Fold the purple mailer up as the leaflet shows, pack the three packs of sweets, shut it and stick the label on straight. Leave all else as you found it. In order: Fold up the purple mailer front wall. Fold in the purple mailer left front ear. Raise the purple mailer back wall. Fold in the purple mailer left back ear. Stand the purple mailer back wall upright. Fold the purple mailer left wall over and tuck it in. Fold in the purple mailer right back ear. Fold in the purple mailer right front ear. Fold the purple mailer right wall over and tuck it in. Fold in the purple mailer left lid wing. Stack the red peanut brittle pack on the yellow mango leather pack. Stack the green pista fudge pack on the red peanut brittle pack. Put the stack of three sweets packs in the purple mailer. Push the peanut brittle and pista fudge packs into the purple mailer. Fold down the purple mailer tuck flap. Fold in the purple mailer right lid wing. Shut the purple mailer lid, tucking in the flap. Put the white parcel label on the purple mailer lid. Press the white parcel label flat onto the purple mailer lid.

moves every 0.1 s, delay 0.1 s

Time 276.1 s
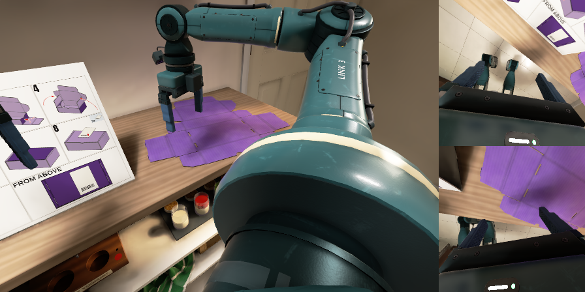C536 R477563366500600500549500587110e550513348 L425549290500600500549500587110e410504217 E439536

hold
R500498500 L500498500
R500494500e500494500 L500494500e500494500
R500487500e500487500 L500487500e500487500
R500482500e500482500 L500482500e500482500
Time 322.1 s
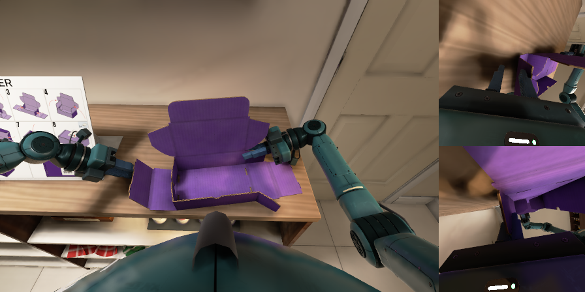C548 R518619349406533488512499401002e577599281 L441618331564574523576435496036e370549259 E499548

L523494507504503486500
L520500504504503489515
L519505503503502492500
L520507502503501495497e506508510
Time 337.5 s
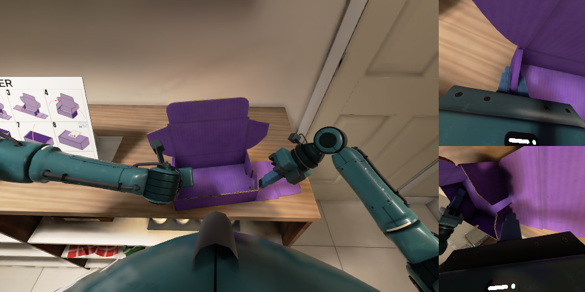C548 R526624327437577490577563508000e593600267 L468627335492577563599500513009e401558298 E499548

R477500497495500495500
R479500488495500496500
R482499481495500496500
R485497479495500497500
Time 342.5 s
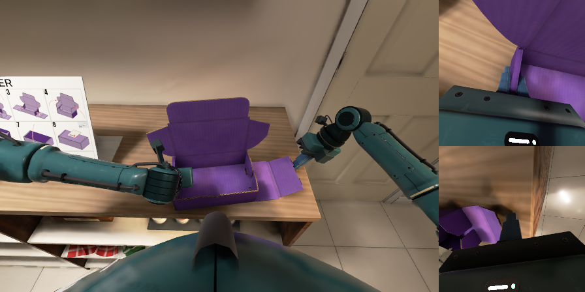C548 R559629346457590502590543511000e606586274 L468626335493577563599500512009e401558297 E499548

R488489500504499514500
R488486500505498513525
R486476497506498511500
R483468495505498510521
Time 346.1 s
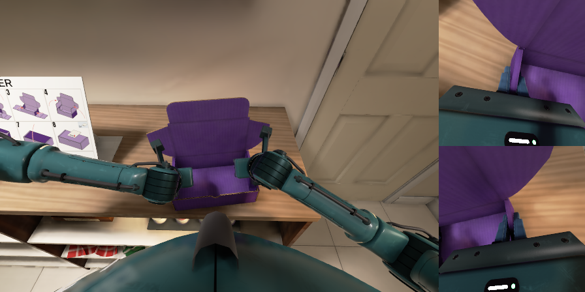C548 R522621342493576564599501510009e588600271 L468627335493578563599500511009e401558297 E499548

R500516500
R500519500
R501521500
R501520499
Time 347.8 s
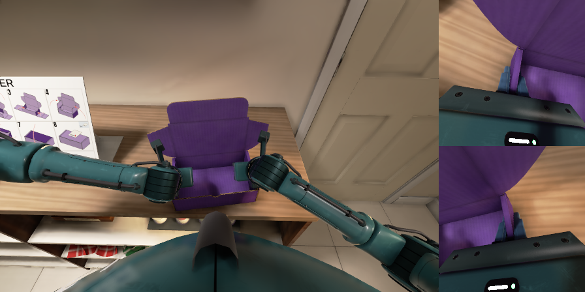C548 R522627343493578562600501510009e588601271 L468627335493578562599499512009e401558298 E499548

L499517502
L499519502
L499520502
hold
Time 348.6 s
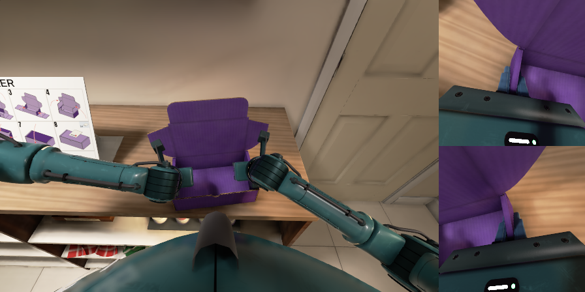C548 R522627344493578562600501510009e588601271 L468627336493578562599499512009e401559298 E499548

R503504501 L500503502
R510502502 L507501503
R519502503e516493493 L516501504e518503509
R525503503e521490492 L523502504502500501500
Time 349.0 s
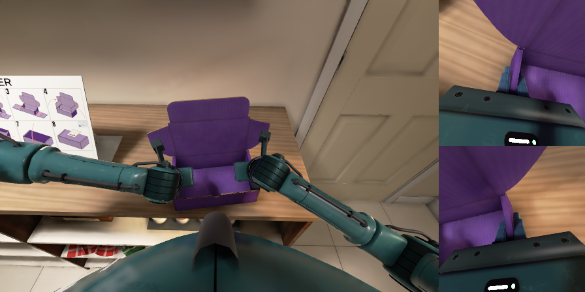C548 R524626342494577563600500510009e591600269 L471626335493578563599499512009e404559299 E499548

R527504504 L524503504
R522504503 L519503503
R515504502 L513503503502499501510
R509504502 L506503502
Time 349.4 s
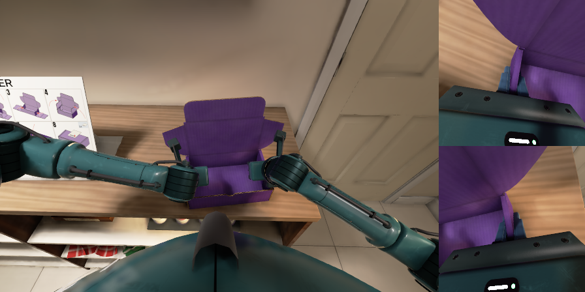C548 R533626343494577563600500509009e597597267 L479627336493577563599499511009e410560302 E499548

hold
R502502502502500500500 L501504500
R502502502 L501504499500499501511
hold
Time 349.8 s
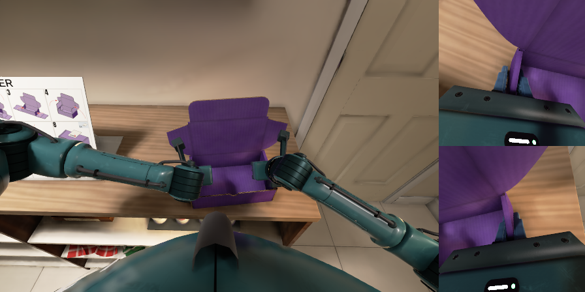C548 R534627343494578563600500509009e598597266 L480626337493577564599500511019e412561302 E499548

hold
hold
L501502499
L501491493
L502477487500500500500
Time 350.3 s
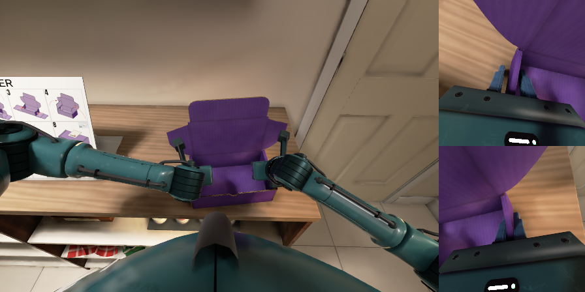C548 R534626343494578563600500509009e598597266 L480626336493577564599500512030e412561303 E499548

L500465484500500498500e493483502
R502503502 L497460483499501495500
L490467487496503487500
L484477494494504479500
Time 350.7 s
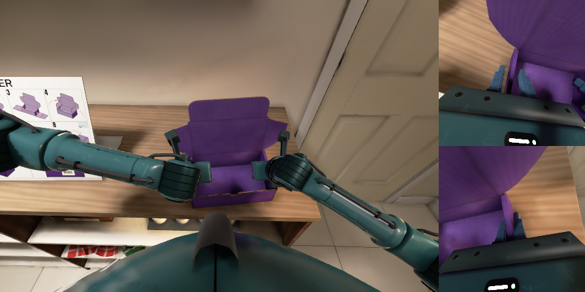C548 R534626343494577563600500509009e598597266 L480612330496577563599496511030e408555303 E499548

L478485500492506472500
L475490504491507469470
L475492506492506469500e448486436
L479493506493506472500e465485448
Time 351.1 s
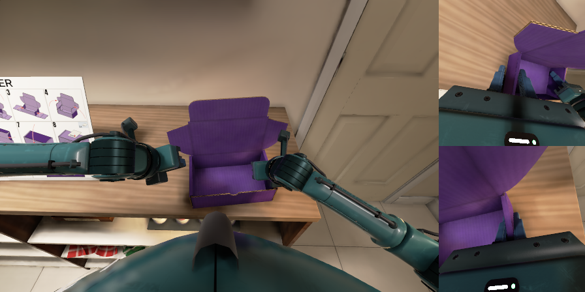C548 R534626343494578563600500509009e598597266 L471604329531579553592461505025e382550282 E499548

L481493507494506475500
L485494510496504479500
L490496514497502483500
L493498514496503486500
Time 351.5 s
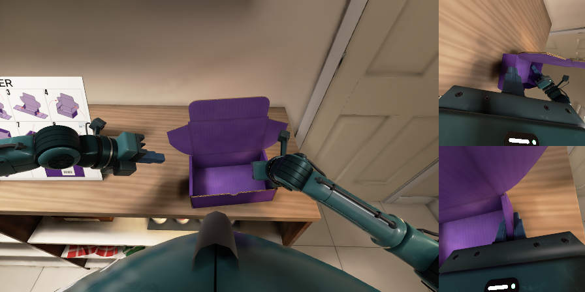C548 R534626343494577563600500509009e598597266 L463601332562566542572430503000e371545264 E499548

L493499513496503486500e500513496
L495498518496504485500e503523500
L498499529496505481500e510535509
L503498537496505478500e518541518
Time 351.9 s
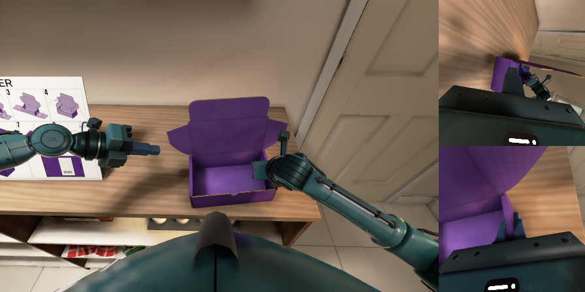C548 R534626343494577563600500509009e598597267 L459600340579551534553415506000e373554265 E499548

L512499532496504481500e522536522
L522499524497503487500e523530521
L524500513499501493500
L520501502
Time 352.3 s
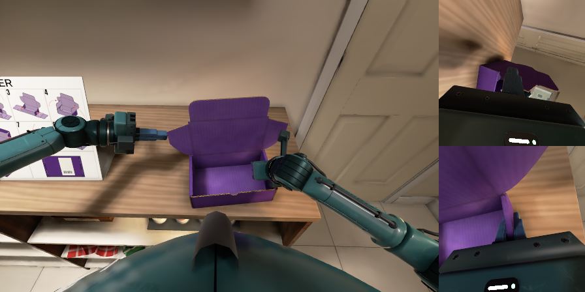C548 R534626343494578563600500509009e598597266 L464601352590533528532406508000e380565272 E499548

L513501487500500500500
L509503475
L508506470499499500500
L510508471500497500500
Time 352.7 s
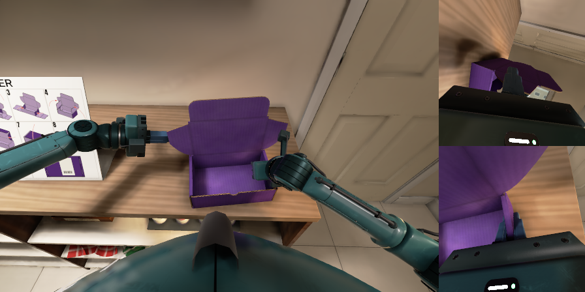C548 R534626343494578563600500509009e598597266 L471601347591531527530405509000e380567271 E499548

L513510476500494501500
L517511482499492501500
L520507490499490500500
L523502496500490500500
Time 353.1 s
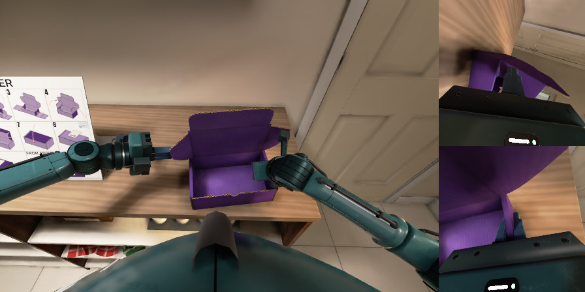C548 R534626343493577563599500511009e599596266 L476605337587531537529405512000e377566265 E499548

L526496501500490500500
L527493505500490500500e512468540
L525494510500490500500e518467543
L524498512499491500500
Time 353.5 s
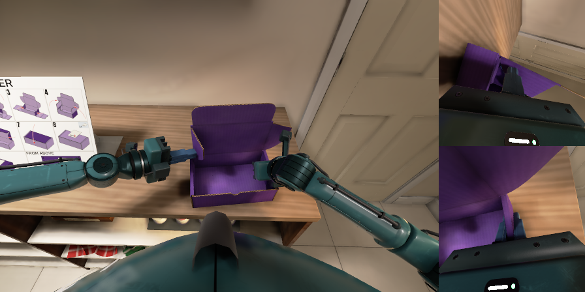C548 R535626343492577563600502509009e600596265 L485603338581530550526405516000e379558275 E499548

L519499519500492500500
L510500523500493501500
L505499517500496501500
L500499506
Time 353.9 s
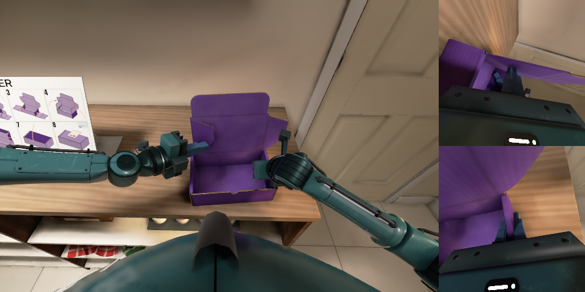C548 R535627344496578562600500507009e598597267 L492602345574531560524405520000e388551289 E499548

L492501487500506500500
L486501474500512499500
L482503478500512499500
L481505488500511500500
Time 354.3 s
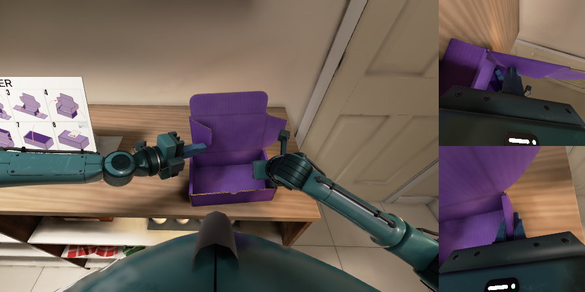C548 R535626344495578563600500508009e598597266 L489602340578531554525405518000e383553283 E499548

L480506494500510500500e488534462
L481506495500508500500e493528468
L489502497e497515483
Le499505494
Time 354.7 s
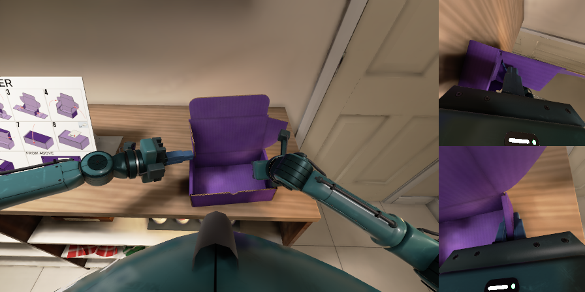C548 R535626344494577563600500509009e598597266 L481605336585531542527405514000e378565268 E499548

hold
hold
hold
R500500500500500500500
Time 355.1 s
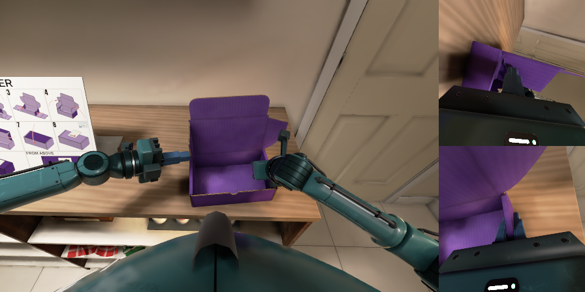C548 R535626344494577563600500509009e598597266 L480605336585531542528405514000e378567266 E499548

hold
hold
hold
hold
R501500501500500500510
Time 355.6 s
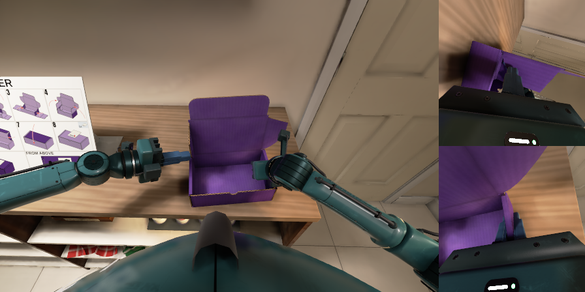C548 R534626343494577563600500509009e598597266 L480605336585531542527405514000e378567266 E499548

R501500501500500500509
R500501500
hold
R500501500500500500512
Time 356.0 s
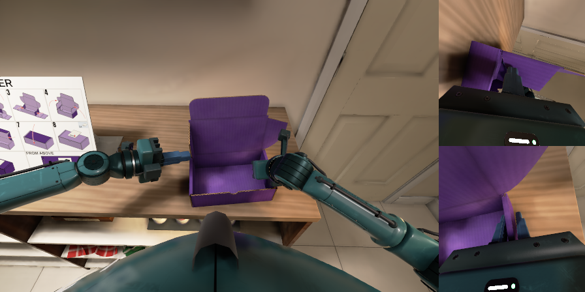C548 R535626344494577563600500509018e598597266 L480605336585531542527405514000e378567266 E499548

hold
hold
hold
R501494496501500500500 L493499496500500501500
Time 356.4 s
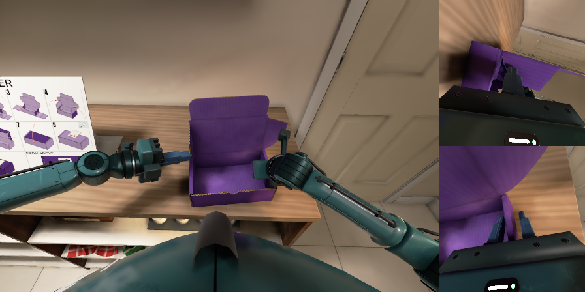C548 R535626344494578563600500509030e598597266 L480605336585531542527405514000e378567266 E499548

R502480490 L481496490
R503465483 L469493485501501505540
R505453477498499502500 L461490483501501512540
R511454476494499504500 L462489486501502518540
